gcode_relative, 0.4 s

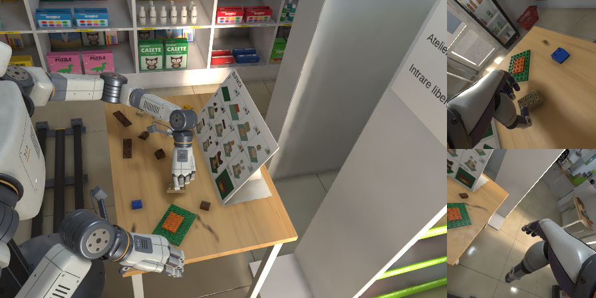R 390 -345 267, 0 0 -100, 100 0 0, 96, tips 15 -12 123, 21 106 124, 4 106 125, -13 107 122, -28 104 102. L 522 41 41, 0 0 -100, 16 99 0, 24, tips 17 -20 107, 17 -73 107, 6 -44 74, -10 -40 66, -21 -39 60. Base. Camera 364 -708 1035, 26 64 -72, 96 -25 12

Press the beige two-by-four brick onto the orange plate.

T2 G91 G1 X-1.0 Y-2.0 Z-13.6 A-0.1 B0.0 C-0.6 S17.9
T2 M100 (thumb) -0.5 -3.3 -0.7
T2 M100 (index) 0.7 2.5 -0.5
